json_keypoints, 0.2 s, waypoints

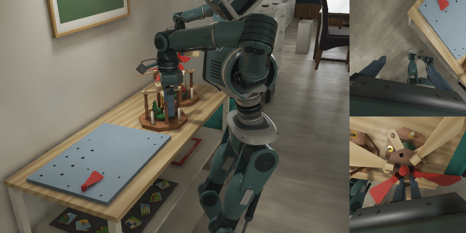R 146 -738 1054, -5 2 -100, -16 -99 -1, 14. L 329 256 1158, 0 0 -100, 0 -100 0, 110. Base. Camera 428 1312 1613, -10 -90 -42, -99 12 -3
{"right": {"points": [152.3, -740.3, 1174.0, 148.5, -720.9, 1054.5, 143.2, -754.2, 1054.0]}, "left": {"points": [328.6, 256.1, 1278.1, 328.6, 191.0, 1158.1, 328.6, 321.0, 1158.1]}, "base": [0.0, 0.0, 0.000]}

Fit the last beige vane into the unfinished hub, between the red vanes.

{"right": {"points": [149.4, -737.5, 1170.8, 144.4, -724.9, 1051.2, 141.2, -744.6, 1050.9]}, "left": {"points": [328.6, 256.1, 1278.1, 328.6, 191.1, 1158.1, 328.6, 321.1, 1158.1]}, "base": [0.0, 0.1, 0.000]}
